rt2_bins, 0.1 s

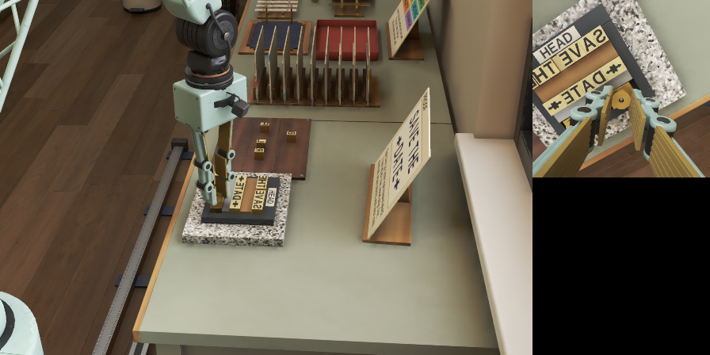R 518 -316 67, 0 0 -100, -81 58 0, 24. Base. Camera -830 -664 923, 84 15 -51, 17 -99 -2

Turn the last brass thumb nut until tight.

0 129 128 128 128 128 129 238 128 128 128
